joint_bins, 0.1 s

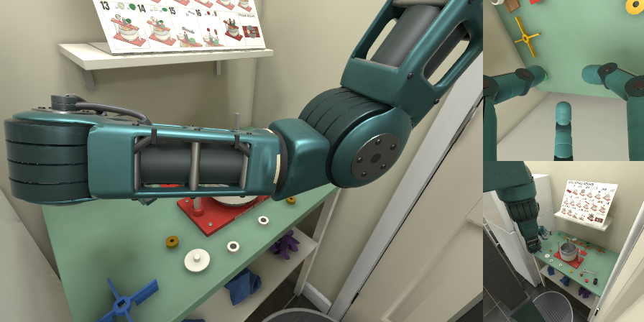R joints -73 18 81 -70 -103 -71, 374 335 977, 57 -1 -82, -61 67 -43, 44, tips 0 -30 152, 26 15 153, -26 15 153. Torso joints 811. Base. Camera 1 360 1237, 68 -50 -53, -55 -83 6

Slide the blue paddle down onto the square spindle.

126 128 128 135 131 119 75 128 128 128 128 128 128 128 128 128 128 128 128 128
